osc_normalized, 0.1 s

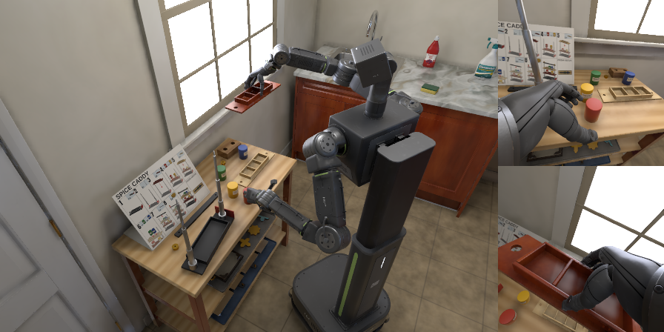R 572 190 503, -17 30 -94, 88 48 0, 66, tips 14 0 105, 17 78 106, 3 78 105, -10 77 102, -24 79 90. L 309 332 153, 45 -54 -71, -77 -64 0, 59, tips 12 -5 105, 18 -77 106, 3 -77 105, -10 -77 102, -22 -75 92. Base. Camera -624 853 1217, 68 -35 -64, -49 -87 -4

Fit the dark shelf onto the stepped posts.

[0.005, -0.009, -0.001, 0.000, 0.000, 0.000, -0.26, 0.000, 0.000, 0.000, 0.000, 0.000, 0.000, 0.000, 0.000, 0.000, 0.000, 0.000, 0.000, 0.000, 0.000, 0.000, 0.003, -0.006, 0.001, 0.000, 0.000, 0.000, -0.46, 0.000, 0.000, 0.000, 0.000, 0.000, 0.000, 0.000, 0.000, 0.000, 0.000, 0.000, 0.000, 0.000, 0.000, 0.000, -0.017, 0.027, 0.006]
